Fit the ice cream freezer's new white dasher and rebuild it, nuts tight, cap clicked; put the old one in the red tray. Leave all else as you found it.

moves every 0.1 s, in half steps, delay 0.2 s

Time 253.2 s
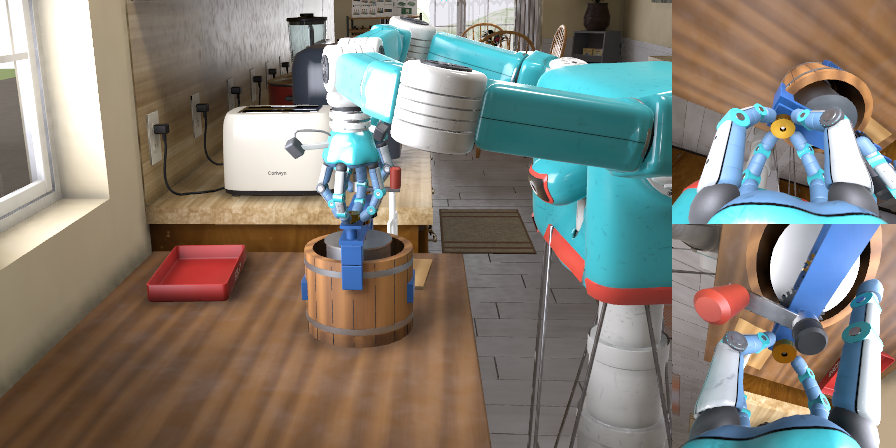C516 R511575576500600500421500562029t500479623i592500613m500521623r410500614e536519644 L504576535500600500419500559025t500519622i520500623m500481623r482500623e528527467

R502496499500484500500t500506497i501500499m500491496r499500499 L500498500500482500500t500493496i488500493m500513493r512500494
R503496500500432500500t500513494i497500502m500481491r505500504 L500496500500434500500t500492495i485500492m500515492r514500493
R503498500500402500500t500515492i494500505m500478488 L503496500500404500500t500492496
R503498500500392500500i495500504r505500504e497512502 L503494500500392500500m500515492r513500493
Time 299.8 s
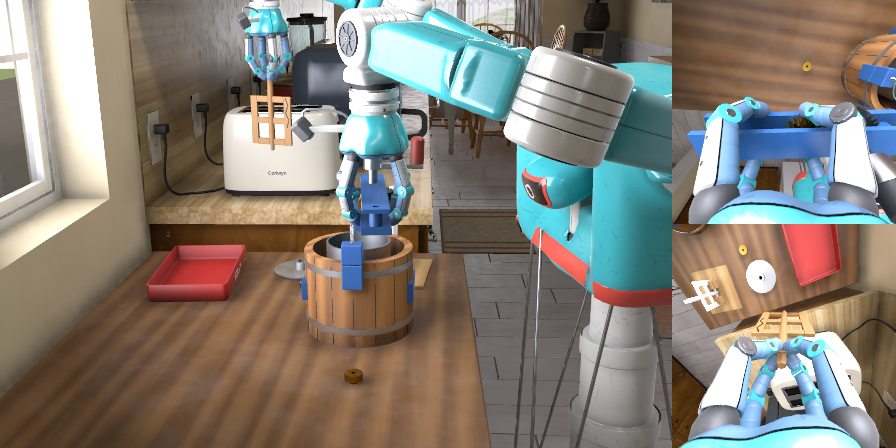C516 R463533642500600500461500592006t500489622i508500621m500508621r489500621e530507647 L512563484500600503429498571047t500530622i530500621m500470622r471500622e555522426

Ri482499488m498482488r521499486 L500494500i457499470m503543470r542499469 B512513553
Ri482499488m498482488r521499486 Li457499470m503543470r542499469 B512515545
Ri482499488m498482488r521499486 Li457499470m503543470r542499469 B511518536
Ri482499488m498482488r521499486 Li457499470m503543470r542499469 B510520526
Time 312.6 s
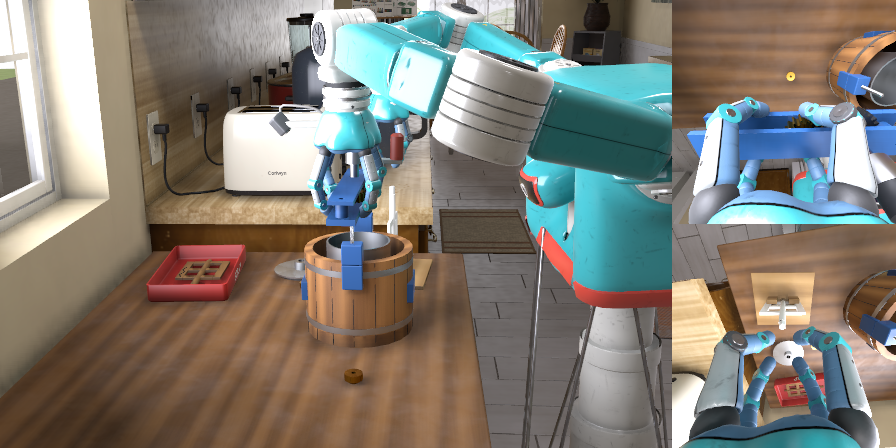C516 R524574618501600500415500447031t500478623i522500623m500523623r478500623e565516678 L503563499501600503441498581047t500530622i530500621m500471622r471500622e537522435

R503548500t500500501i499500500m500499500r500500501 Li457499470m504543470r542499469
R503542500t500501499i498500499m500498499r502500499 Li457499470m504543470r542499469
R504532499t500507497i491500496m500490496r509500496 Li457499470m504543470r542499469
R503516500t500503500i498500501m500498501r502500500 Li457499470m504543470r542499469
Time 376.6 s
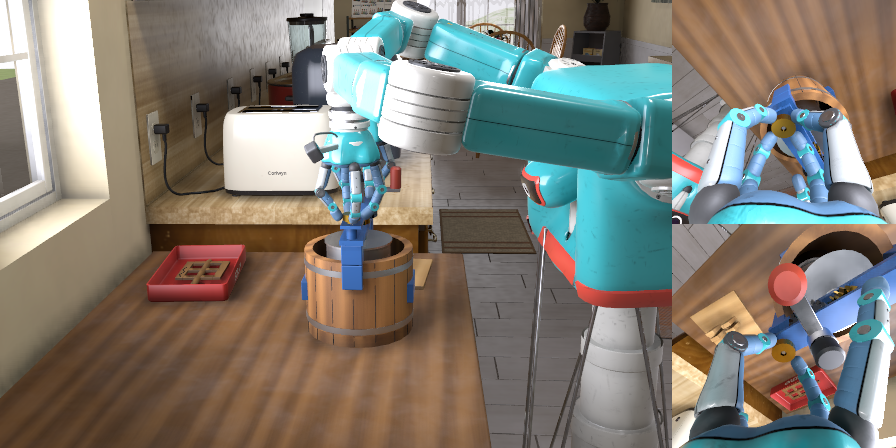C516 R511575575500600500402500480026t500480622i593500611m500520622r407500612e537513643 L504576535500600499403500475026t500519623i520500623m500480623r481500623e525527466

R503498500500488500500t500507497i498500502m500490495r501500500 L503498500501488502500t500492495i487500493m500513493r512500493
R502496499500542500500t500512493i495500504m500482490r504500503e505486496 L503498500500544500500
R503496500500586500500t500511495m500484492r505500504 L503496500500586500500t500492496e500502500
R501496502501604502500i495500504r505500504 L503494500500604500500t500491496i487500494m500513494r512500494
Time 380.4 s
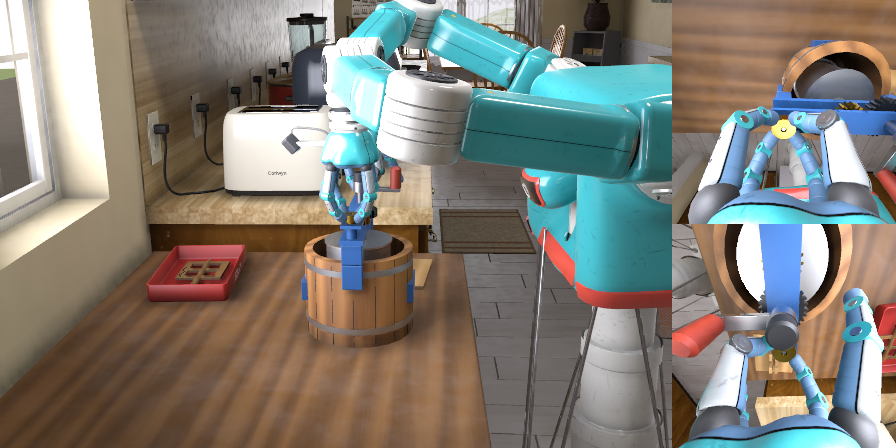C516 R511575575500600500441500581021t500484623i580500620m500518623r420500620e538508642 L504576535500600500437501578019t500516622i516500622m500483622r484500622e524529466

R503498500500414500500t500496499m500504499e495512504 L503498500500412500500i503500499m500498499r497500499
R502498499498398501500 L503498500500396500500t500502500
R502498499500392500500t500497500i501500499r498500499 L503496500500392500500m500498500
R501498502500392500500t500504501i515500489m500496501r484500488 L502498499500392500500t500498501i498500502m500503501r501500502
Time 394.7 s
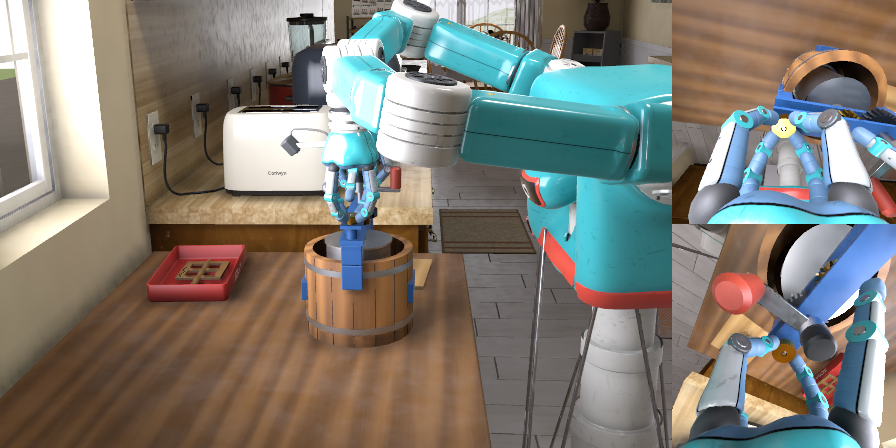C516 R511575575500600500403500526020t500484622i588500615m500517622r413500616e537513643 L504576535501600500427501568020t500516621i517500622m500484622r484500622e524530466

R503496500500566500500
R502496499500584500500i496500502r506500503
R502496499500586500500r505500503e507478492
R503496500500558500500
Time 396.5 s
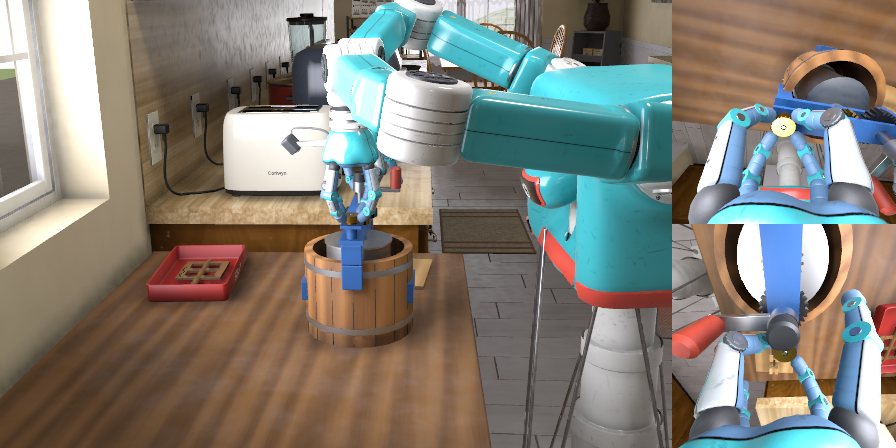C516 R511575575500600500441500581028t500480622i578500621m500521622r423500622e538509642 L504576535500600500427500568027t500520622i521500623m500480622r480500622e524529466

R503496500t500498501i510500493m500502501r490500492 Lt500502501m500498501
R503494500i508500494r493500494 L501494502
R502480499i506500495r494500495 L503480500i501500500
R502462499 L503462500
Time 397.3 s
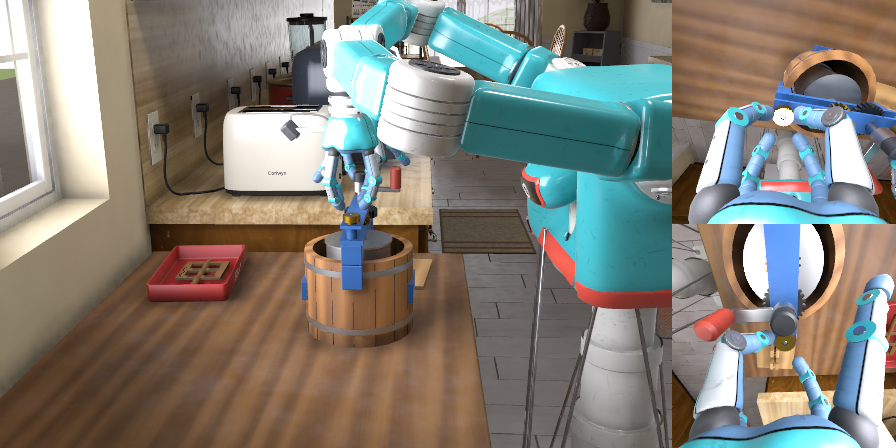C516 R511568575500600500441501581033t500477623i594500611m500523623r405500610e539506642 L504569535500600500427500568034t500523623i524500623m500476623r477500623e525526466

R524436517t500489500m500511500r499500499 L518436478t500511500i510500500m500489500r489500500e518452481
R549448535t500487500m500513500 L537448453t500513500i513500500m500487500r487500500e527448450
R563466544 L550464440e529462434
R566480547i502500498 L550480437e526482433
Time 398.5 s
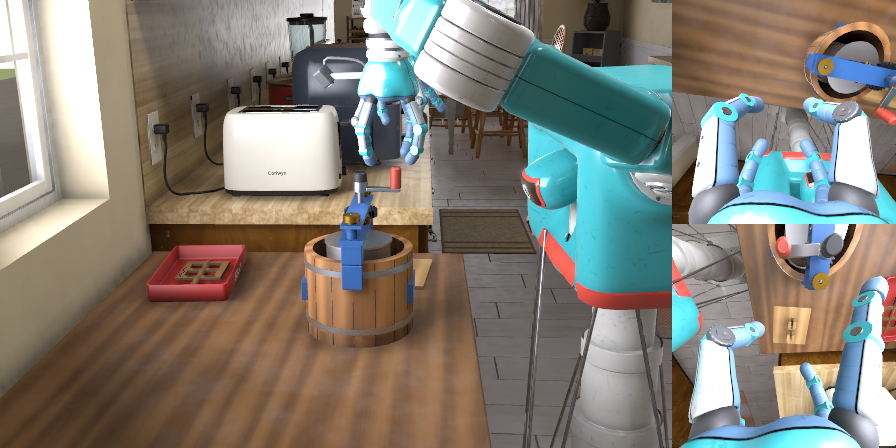C516 R527549589500600500441500581060t500463623i591500613m500537623r404500608e554498657 L517550518500600500427500568060t500537623i537500623m500463623r463500623e535511449

R502500499
hold
hold
hold
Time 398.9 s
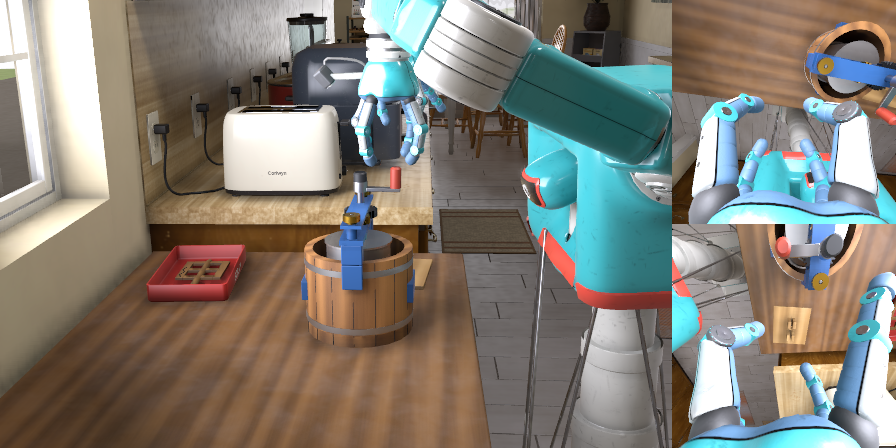C516 R527550589500600500441500581060t500463623i595500609m500537623r404500608e554498657 L517550518500600500427500568060t500537623i537500623m500463623r463500623e535511449

hold
hold
hold
hold
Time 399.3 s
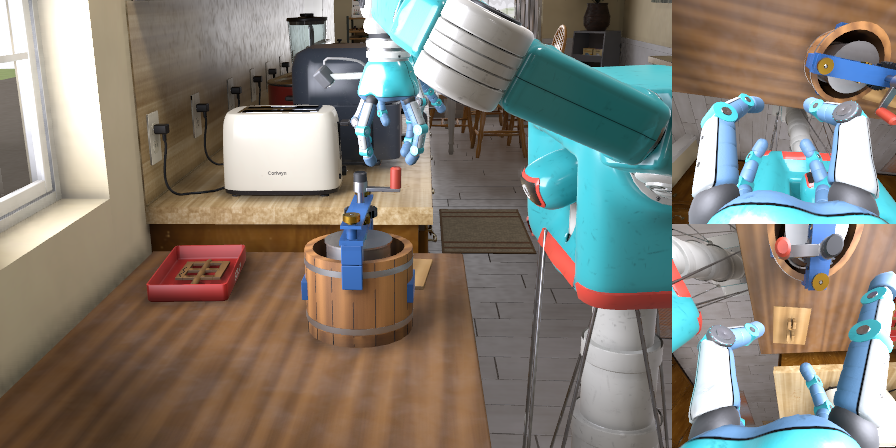C516 R527550589500600500441500581060t500463623i596500609m500537623r404500608e554498657 L517550518500600500427500568060t500537623i537500623m500463623r463500623e535511449

hold
hold
hold
hold
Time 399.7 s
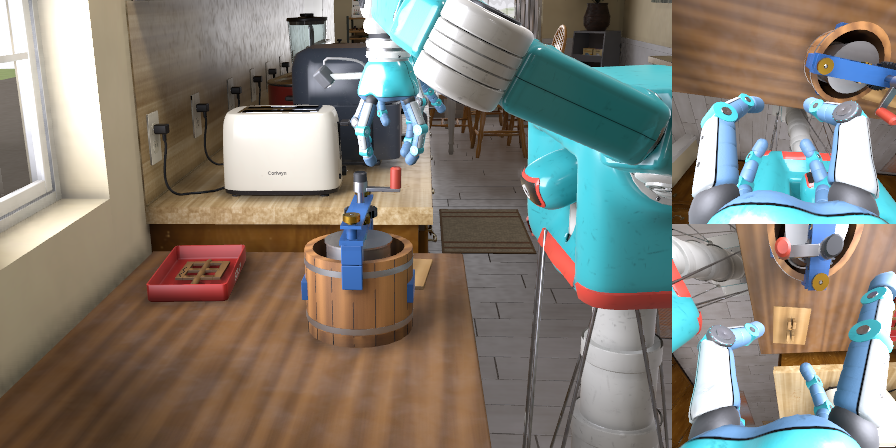C516 R527550589500600500441500581060t500463623i596500609m500537623r404500608e554498657 L517550518500600500427500568060t500537623i537500623m500463623r463500623e535511449

done
